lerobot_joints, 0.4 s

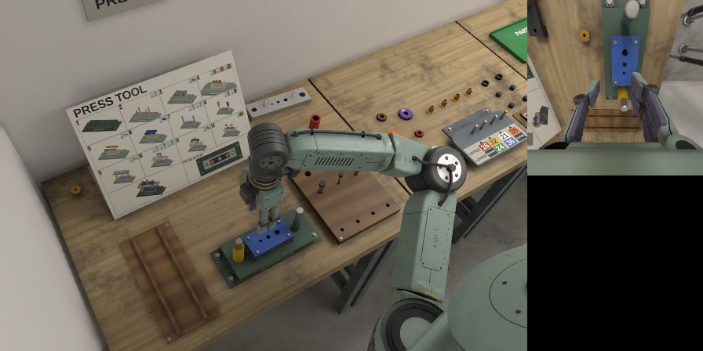R joints 60 110 -67 112 117 -102 -22, 628 9 1002, 0 0 -100, -99 16 0, 49. Torso joints 605. Base. Camera 250 397 1931, 40 -41 -82, -65 -76 6
{"j1.pos": 60.3, "j2.pos": 109.7, "j3.pos": -67.3, "j4.pos": 112.2, "j5.pos": 117.3, "j6.pos": -101.7, "j7.pos": -22.1, "grip.pos": 41, "t1.pos": 604.7, "forward.pos": 0.0, "left.pos": 0.0, "turn_left.pos": 0.0}

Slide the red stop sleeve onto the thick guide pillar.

{"j1.pos": 69.8, "j2.pos": 107.2, "j3.pos": -67.4, "j4.pos": 106.8, "j5.pos": 113.8, "j6.pos": -105.2, "j7.pos": -37.1, "grip.pos": 41, "t1.pos": 605.2, "forward.pos": 0.0, "left.pos": 0.0, "turn_left.pos": 0.0}
